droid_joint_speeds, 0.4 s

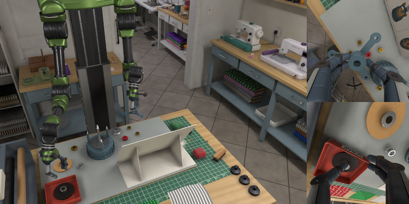R joints 18 23 72 -12 -58 -138, 659 -394 933, 15 20 -97, -62 78 6, 45, tips 0 -32 146, 12 30 146, -12 30 147. L joints -13 0 125 14 -89 162, 464 110 1059, -3 2 -100, 82 -58 -3, 34, tips 0 26 145, 12 -25 147, -12 -26 147. Torso joints 755. Base. Camera 1696 -336 1971, -76 35 -55, 42 91 0

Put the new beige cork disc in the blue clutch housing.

[0.17, -0.53, 0.71, 0.37, -0.11, -0.61, 0.64, 0.000, 0.000, 0.000, 0.000, 0.000, 0.000, 0.000, 0.000, 0.000, 0.00, 0.01, -0.01, 0.00, 0.00, 0.00, 0.85, 0.000, 0.000, 0.000, 0.000, 0.000, 0.000, 0.000, 0.000, 0.000, 0.000, 0.000, 0.000, 0.000]
